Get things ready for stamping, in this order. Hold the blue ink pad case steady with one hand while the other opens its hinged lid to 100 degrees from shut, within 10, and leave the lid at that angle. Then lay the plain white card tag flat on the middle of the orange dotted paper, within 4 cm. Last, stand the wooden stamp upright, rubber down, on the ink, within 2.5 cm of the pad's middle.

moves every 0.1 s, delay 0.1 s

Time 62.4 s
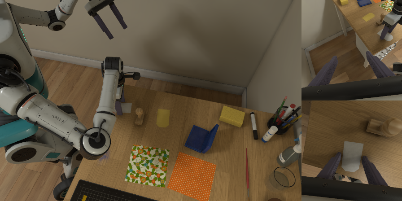C552 R464710401500600500492500400064e455653328 L462662474551576461439500421087e377665507

hold
hold
R500502500500501500497
hold
R500502500500500500500
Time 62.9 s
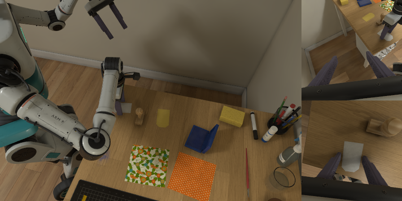C552 R464710401500600500492500400061e455653327 L462662474551576461439500421087e377665507

R500502500500500500497
hold
R500502500500500500497
hold
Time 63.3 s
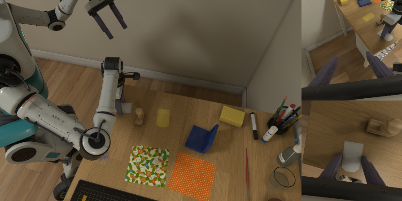C552 R464710401500600500492500400054e455653327 L462662474551576461439500421087e377665507

R500502500500500500497
R500501500
R500499499
R500496499
R500492500
R500488501
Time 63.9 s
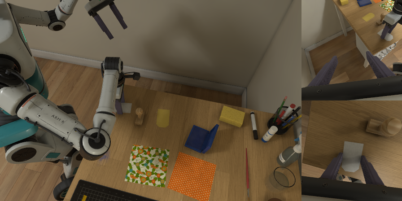C552 R464709401500600500492500400054e455653327 L462662474551576461439500421087e377665507

R500486500
R500489500
R500495500
hold
